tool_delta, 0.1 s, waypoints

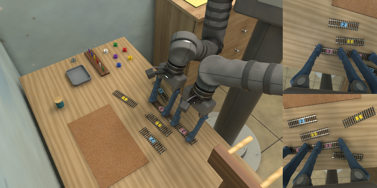R 58 712 537, -26 95 -19, -59 0 81, 61. L 133 712 433, -25 95 -18, -59 0 81, 61. Camera 732, -1 77 64, 100 1 0

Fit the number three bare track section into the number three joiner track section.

R495488511500498500501 L497499510500500501498
